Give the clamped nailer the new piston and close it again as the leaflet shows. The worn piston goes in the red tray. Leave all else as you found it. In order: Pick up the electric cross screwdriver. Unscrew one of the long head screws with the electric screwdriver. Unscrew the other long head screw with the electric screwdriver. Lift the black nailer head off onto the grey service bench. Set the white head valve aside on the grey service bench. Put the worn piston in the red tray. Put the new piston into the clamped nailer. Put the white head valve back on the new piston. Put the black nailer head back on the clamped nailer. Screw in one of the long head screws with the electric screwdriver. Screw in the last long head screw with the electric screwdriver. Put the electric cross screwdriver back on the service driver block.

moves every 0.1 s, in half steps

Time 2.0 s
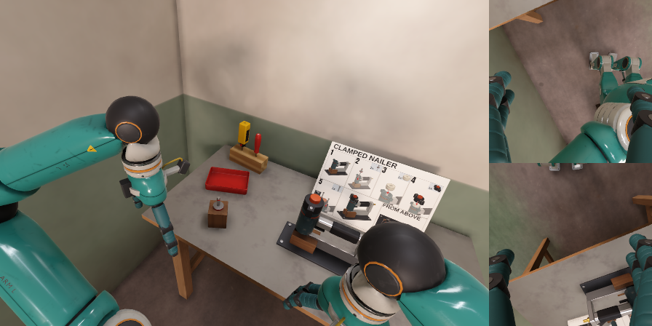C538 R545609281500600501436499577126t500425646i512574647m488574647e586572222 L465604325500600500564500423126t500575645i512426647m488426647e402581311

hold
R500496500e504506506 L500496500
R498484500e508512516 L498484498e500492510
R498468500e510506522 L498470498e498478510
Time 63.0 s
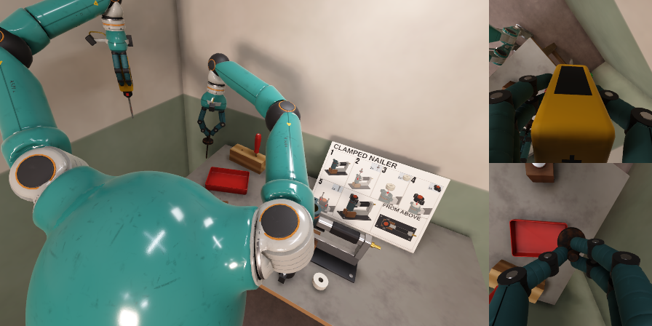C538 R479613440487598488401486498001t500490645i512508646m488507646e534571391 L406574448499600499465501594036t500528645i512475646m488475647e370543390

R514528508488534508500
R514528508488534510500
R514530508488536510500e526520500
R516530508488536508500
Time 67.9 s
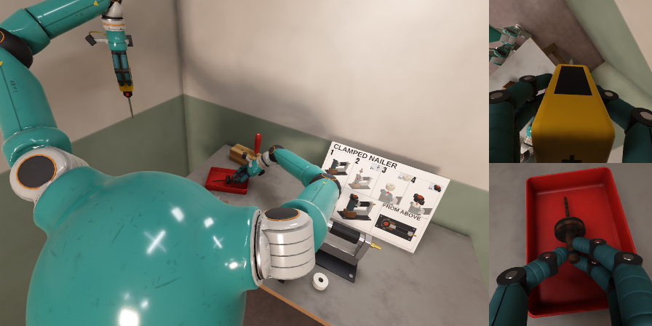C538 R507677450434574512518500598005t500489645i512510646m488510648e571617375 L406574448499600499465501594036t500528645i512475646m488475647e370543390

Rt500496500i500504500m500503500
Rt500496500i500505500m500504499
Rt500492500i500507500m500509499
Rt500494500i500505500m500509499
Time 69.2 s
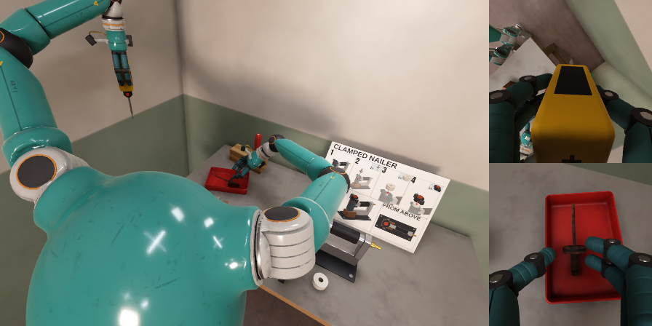C538 R506665447436577509512497599034t500474645i512525646m488524647e575610375 L406574448499600499465501594036t500528645i512475646m488475647e370543390

R478462436512456476500e508448504
R474470428512450472500e504452508
R476476426512450472500e500458510
R476470430514450472500
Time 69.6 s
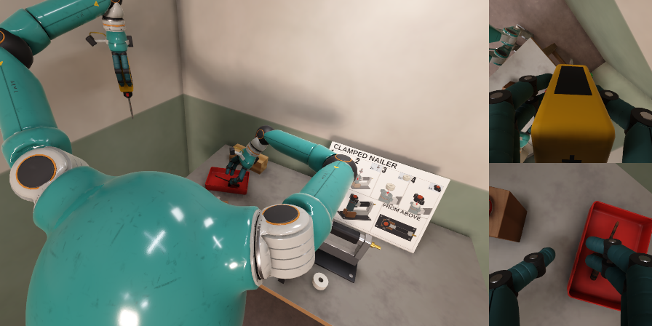C538 R502659432451587498476489597034t500474645i512525646m488525647e577600376 L406575448499600499465501594036t500528645i512475646m488475647e370543390

R476468430514450472500
R474474426512450472500
R474472426512450472500
R474470426512450472500
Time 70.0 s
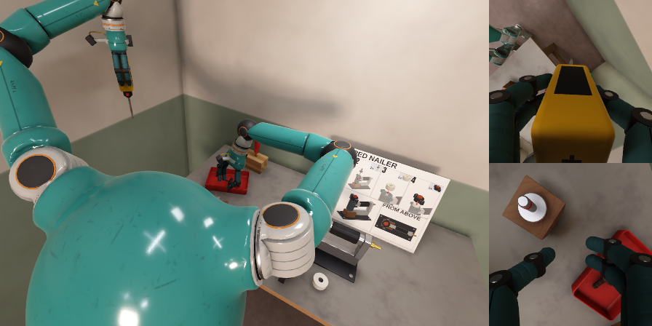C538 R497652417473596494441488580034t500474645i512525646m488525647e574590378 L406574448499600499465501594036t500528645i512475646m488475647e370543390

R474472426512452472500
R476474428512452474500e464454520
R478476436512456476500
R482482450508468482500
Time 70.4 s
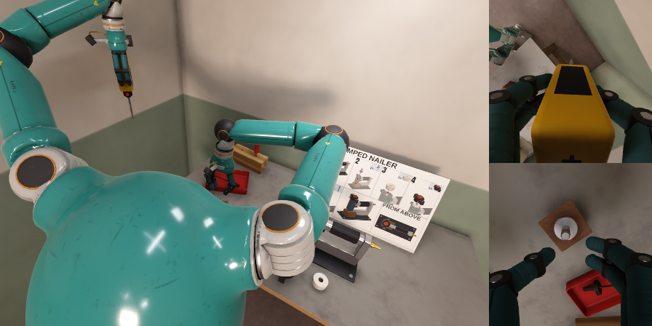C538 R492647402494600498415496553034t500474645i512525646m488525647e567581382 L406574448499600499465501594036t500528645i512475646m488475647e370543390

R490488468504480488500
R496494484502490494500
hold
hold
hold
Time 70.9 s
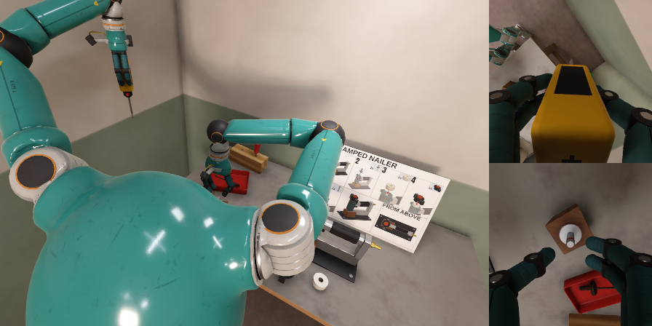C538 R491645397500600500411500545034t500474645i512525646m488525647e564579384 L406574448499600499465501594036t500528645i512475646m488475647e370543390

R504514500t500504500i500495500m500495500
R508528500
R508538500m500495500
R504540500t500504500i500495500m500495500
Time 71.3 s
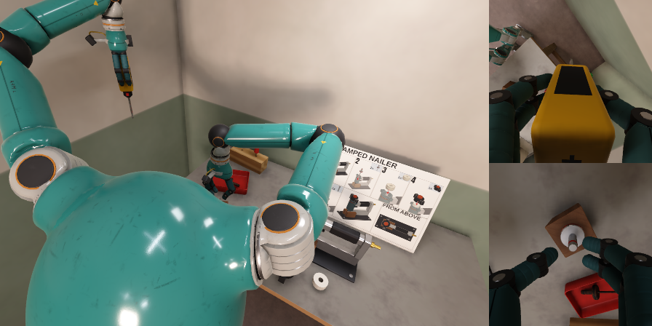C538 R492650398500600500411500545027t500477645i512521646m488521647e565582384 L406574448499600499465501594036t500528645i512475646m488475647e370543390

R500534500t500504500i500496500m500495500
R500524500i500495500m500495500
R500512500t500504500i500495500m500495500
Rt500504500i500495500m500495500
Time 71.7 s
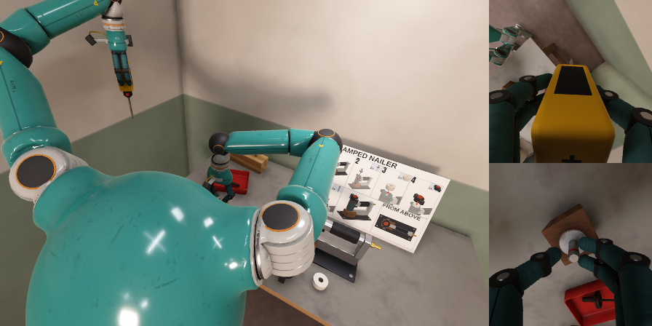C538 R492656398500600500411500545019t500481645i512517646m488516647e564585384 L406574448499600499465501594036t500528645i512475646m488475647e370543390

Ri500495500m500495500
Rt500504500i500495500m500495500
Rt500504500i500495500m500495500
Ri500495500m500495500
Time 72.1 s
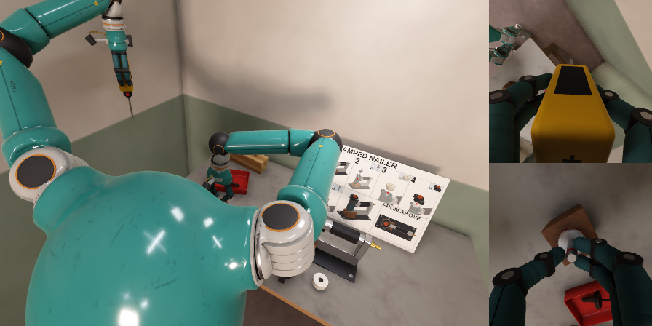C538 R492656398500600500411500545008t500486645i512510647m488510647e564585384 L406574448499600499465501594036t500528645i512475646m488475647e370543390

Rt500504501i500495500m500494500
Rt500499500i500495500m500500499
Rt500502499i500499499m500497498
Rt500506497i500497498m500495497
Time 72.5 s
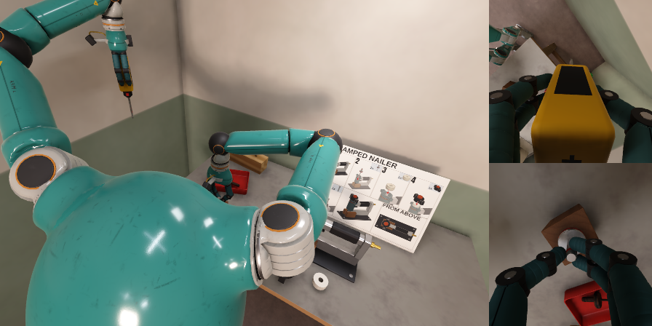C538 R492656398500600500411500545005t500486646i512507647m488509647e564585384 L406574448499600499465501594036t500528645i512475646m488475647e370543390

R500496500t500506497i500499498
R500478500i500498499
R500454500t500504498
R500424502e502450492
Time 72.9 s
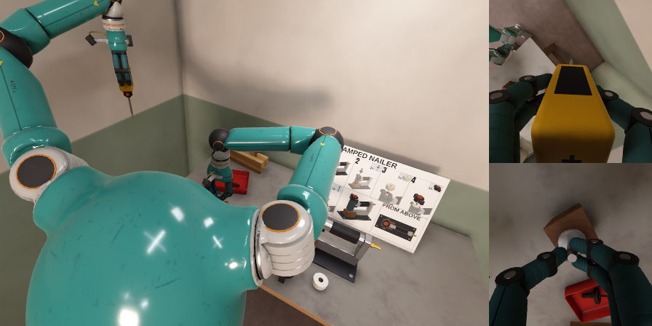C538 R492651398500600500411500545003t500488645i512507646m488508646e565583384 L406574448499600499465501594036t500528645i512475646m488475647e370543390

R500402502500498500500e502438490
R496396510500494500500t500505498i500497499m500494498e496440492
R492408518498488500500t500506498e488454496
R484426534500476500500i500496499
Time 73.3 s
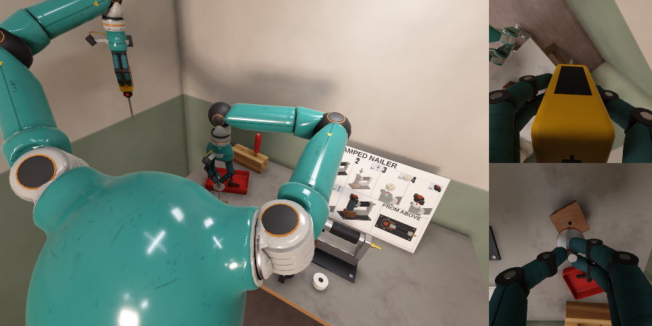C538 R491630400500600500409500541002t500488645i512507646m488508646e564571382 L406574448499600499465501594036t500528645i512475646m488475647e370543390

R478446546500466500500m500494498
R476458552498464500500t500506498
R476454556500462500500
R476454554502462500500
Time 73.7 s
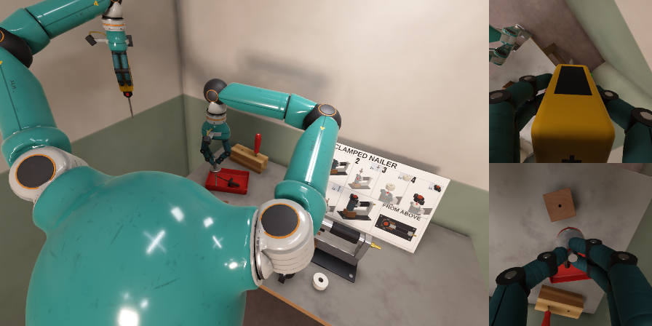C538 R486619410500600499401500516002t500489645i512506646m488508647e556568385 L406574448499600499465501594036t500528645i512475646m488475647e370543390

R474454552502462500500
R474456552500462500500
R474458554500462500500
R476456554502462500500
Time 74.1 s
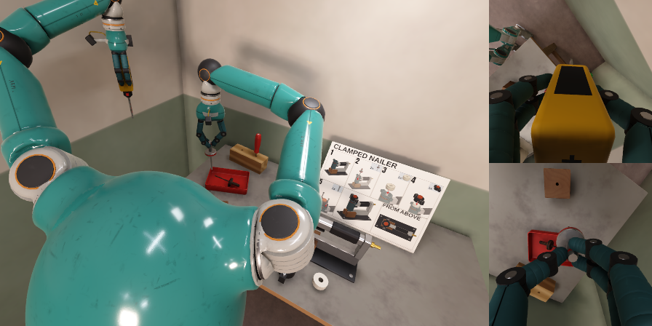C538 R482611420500600499400500491002t500489645i512506646m488508647e546565387 L406574448499600499465501594036t500528645i512475646m488475647e370543390

R476456554502462500500
R476456550502464500500
R478460546502466500500
R484470536502474500500
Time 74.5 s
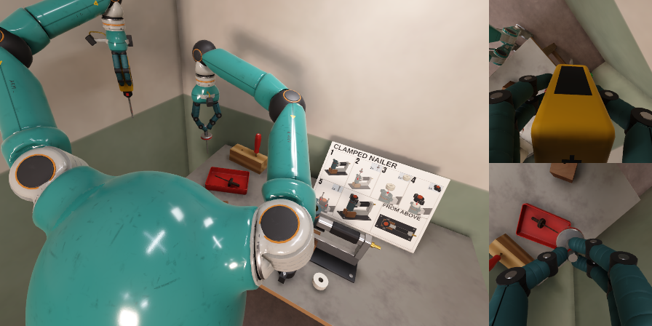C538 R476601431500600499406500465002t500489645i512506646m488508647e533562388 L406574448499600499465501594036t500528645i512475646m488475647e370543390

R490482522502484500500
R496492510
hold
hold
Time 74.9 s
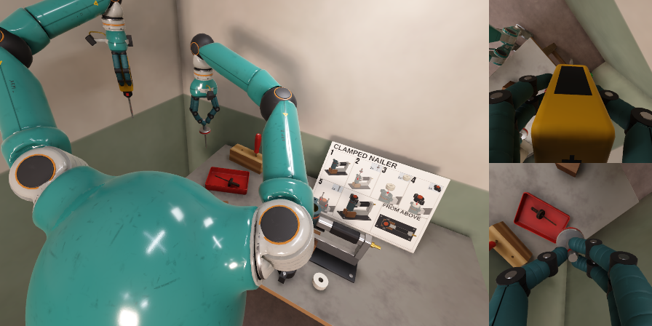C538 R474598435500600500411500455002t500489645i512506646m488508647e529561388 L406574448499600499465501594036t500528645i512475646m488475647e370543390

hold
R500498500500500500500 B500500497
B500500491
R500500500 B500500481
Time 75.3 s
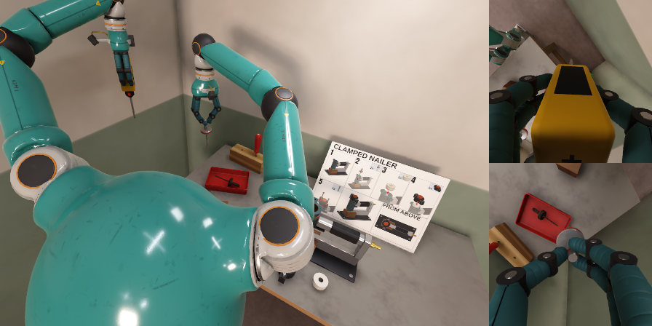C538 R476598435500600500410500457002t500489645i512506646m488508647e529561388 L409574449499600499466501594036t500528645i512475646m488475647e371543391

B500500470
B500500460
B500500451
B501500444
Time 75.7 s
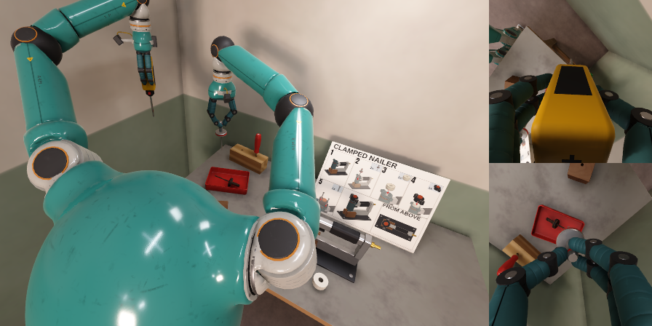C538 R489598434500600500406500467002t500489645i512506646m488508647e537561380 L423574455499600499477501597036t500528645i512475646m488475647e380543402

B501500437
B500500430
B500501425
B500501422
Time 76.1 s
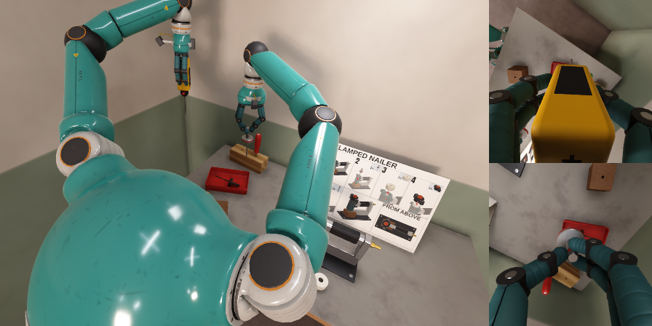C538 R513598427500600500401500487002t500489645i512506646m488508647e549561365 L453574461499600499497501600036t500528645i512475646m488475647e400543418

B500500420
B501500419
B501500420
B500500421
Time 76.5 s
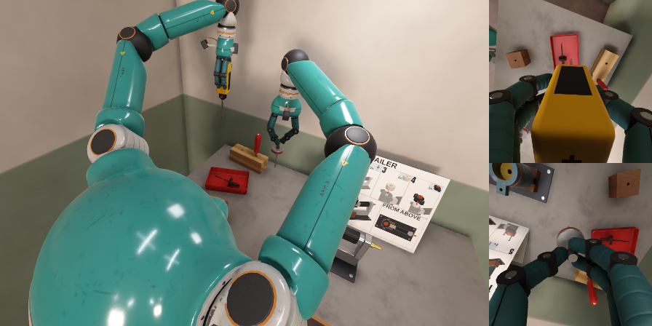C538 R542598411500600500401500514002t500489645i512506646m488508647e559561344 L493574460499600499524501597036t500528645i512475646m488475647e426543432

B500500425
B500500429
B500500434
B500500442
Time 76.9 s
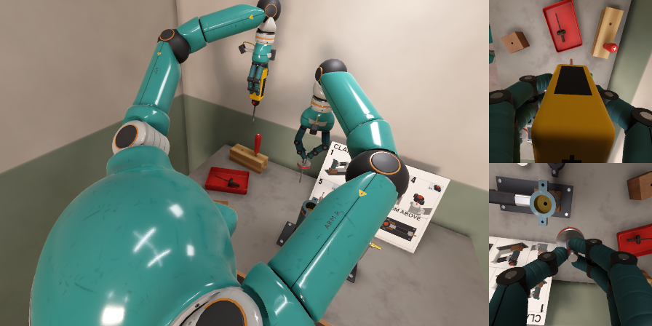C538 R560598394500600500406500534002t500489645i512506646m488508647e563561324 L522574451498600500544501590036t500528645i512475646m488475647e452543438

B501501450
B501501459
B500500468
B500500478
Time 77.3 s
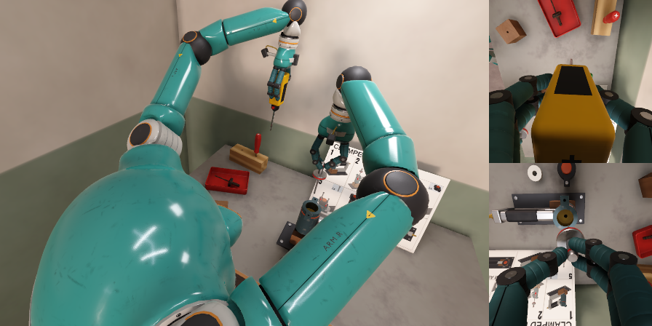C538 R569598383500600500410500544002t500489645i512506646m488508647e563561312 L538574445498600500554501584036t500528645i512475646m488475647e468543439

B500500488
hold
hold
hold
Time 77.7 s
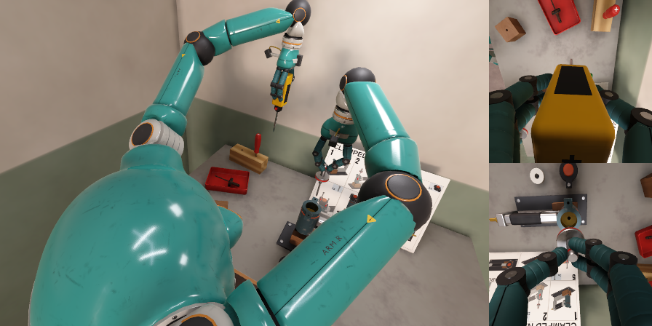C538 R569598381500600500411500546002t500489645i512506646m488508647e563561310 L539574444499600500555501584036t500528645i512475646m488475647e471543439

hold
hold
R502508494502502504500
R506520488504502508500
R508540488504502508500
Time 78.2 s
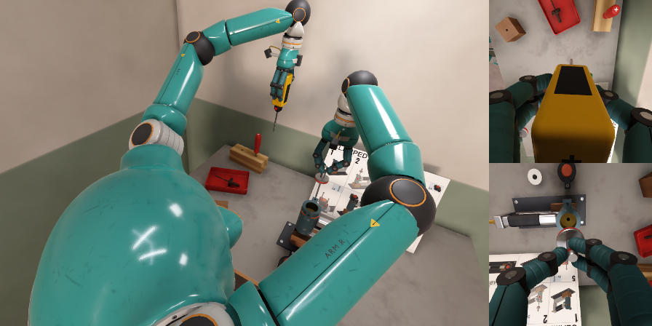C538 R570599381498600501411498546002t500489645i512506646m488508647e565563308 L539574444499600500555501584036t500528645i512475646m488475647e471543439

R504554492504502506500
R500556498
R498550498
R498540500
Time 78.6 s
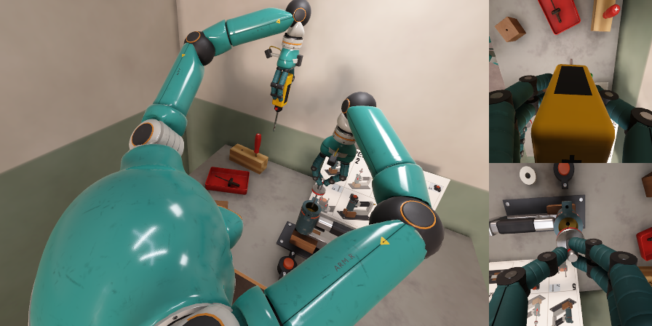C538 R570610380495600503412494547002t500489645i512506646m488508647e570570305 L539574444499600500555501584036t500528645i512475646m488475647e471543439

R500528500
R500514500
hold
hold
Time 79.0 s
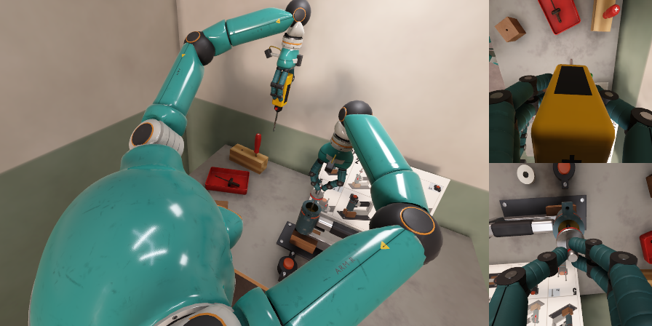C538 R570615380495600503412494547002t500489645i512506646m488508647e570572305 L539574444499600500555501584036t500528645i512475646m488475647e471543439

R500506500
R500514502
R500518502
R500516500
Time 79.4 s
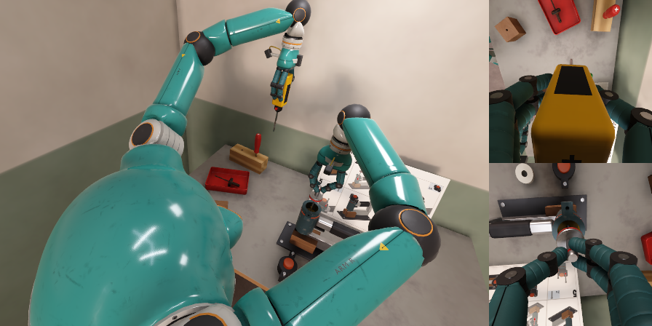C538 R571618380495600503412494547002t500489645i512506646m488508647e571574305 L539574444499600500555501584036t500528645i512475646m488475647e471543439

hold
hold
hold
R500514500
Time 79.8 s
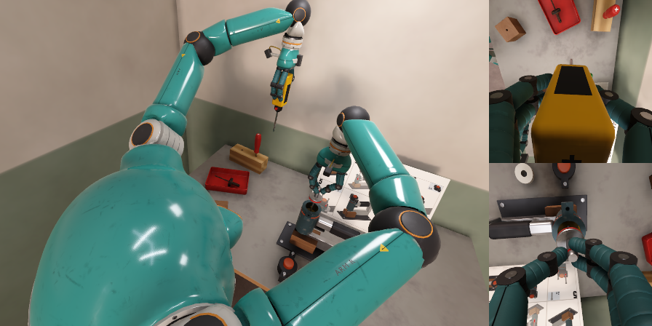C538 R571619380495600503412494547002t500489645i512506646m488508647e571574304 L539574444499600500555501584036t500528645i512475646m488475647e471543439

R500528500e504508498
R500538498
R500536498
R498534498
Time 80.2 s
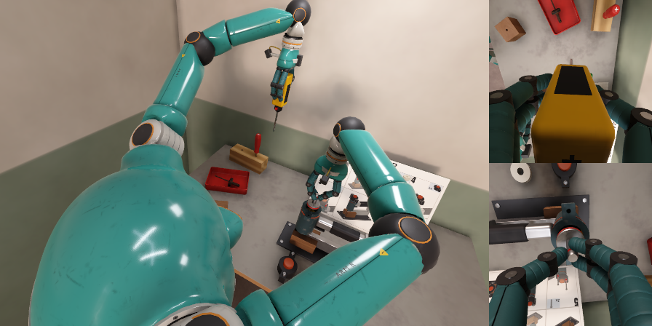C538 R571627380495600503412494547002t500489645i512506646m488508647e572577304 L539574444499600500555501584036t500528645i512475646m488475647e471543439

R498530500m500493497
R500530500
R500532500
R500528498
